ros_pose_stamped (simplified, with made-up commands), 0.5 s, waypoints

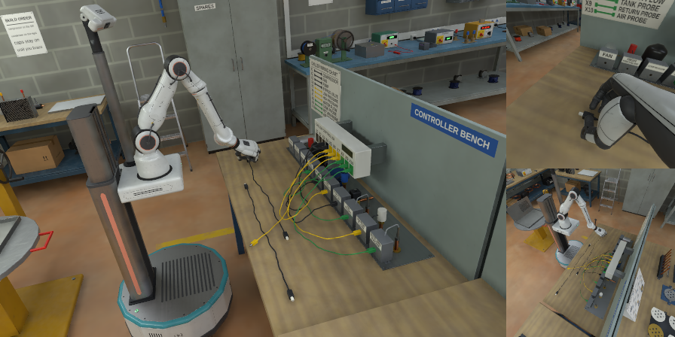R 560 215 15, 0 43 -90, 100 -1 -1, 7, tips 25 46 155, 25 87 156, 9 62 105, -14 57 94, -30 56 84. Base. Camera 285 -1568 912, 14 87 -47, 97 -22 -11
pose: {position: {x: 0.5599, y: 0.2145, z: 0.0155}, orientation: {x: -0.692, y: -0.687, z: -0.156, w: 0.158}}
gripper: {position: 0.0067}
thumb: {thumb_x: 0.0248, thumb_y: 0.0462, thumb_z: 0.1545}
index: {index_x: 0.0254, index_y: 0.0868, index_z: 0.1564}
middle: {middle_x: 0.0091, middle_y: 0.0617, middle_z: 0.1054}
ring: {ring_x: -0.0139, ring_y: 0.0571, ring_z: 0.0937}
little: {little_x: -0.0303, little_y: 0.0557, little_z: 0.0842}
base: {forward: 0.0000, left: 0.0000, turn_left: 0.000}

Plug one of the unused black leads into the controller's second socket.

pose: {position: {x: 0.5594, y: 0.2152, z: -0.0024}, orientation: {x: -0.692, y: -0.686, z: -0.157, w: 0.158}}
gripper: {position: 0.0066}
thumb: {thumb_x: 0.0249, thumb_y: 0.0477, thumb_z: 0.1545}
index: {index_x: 0.0253, index_y: 0.0859, index_z: 0.1564}
middle: {middle_x: 0.0091, middle_y: 0.0619, middle_z: 0.1049}
little: {little_x: -0.0299, little_y: 0.0557, little_z: 0.0843}
